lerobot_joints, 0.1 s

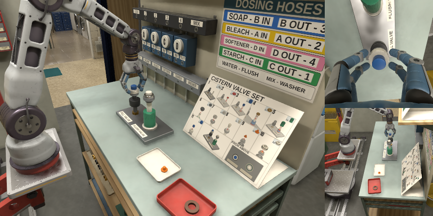R joints -11 17 108 0 56 -163, 775 95 167, 0 0 -100, -99 10 0, 47, tips 19 -31 147, 18 32 147, -18 32 147, -18 -31 146. Torso joints 386. Camera 350 -830 621, 47 73 -49, 84 -54 0
{"j1.pos": -11.3, "j2.pos": 17.0, "j3.pos": 107.6, "j4.pos": -0.3, "j5.pos": 55.5, "j6.pos": -162.5, "grip.pos": 37, "thumb_x.pos": 18.8, "thumb_y.pos": -31.3, "thumb_z.pos": 146.9, "index_x.pos": 18.4, "index_y.pos": 31.9, "index_z.pos": 146.7, "middle_x.pos": -18.4, "middle_y.pos": 32.0, "middle_z.pos": 146.6, "ring_x.pos": -18.4, "ring_y.pos": -31.5, "ring_z.pos": 146.4, "t1.pos": 385.8}

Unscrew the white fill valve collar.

{"j1.pos": -11.2, "j2.pos": 17.1, "j3.pos": 107.6, "j4.pos": -0.2, "j5.pos": 55.6, "j6.pos": -142.1, "grip.pos": 36, "thumb_x.pos": 18.8, "thumb_y.pos": -30.9, "thumb_z.pos": 147.1, "index_x.pos": 18.4, "index_y.pos": 31.4, "index_z.pos": 147.1, "middle_x.pos": -18.4, "middle_y.pos": 31.8, "middle_z.pos": 146.8, "ring_x.pos": -18.4, "ring_y.pos": -31.0, "ring_z.pos": 146.8, "t1.pos": 385.8}
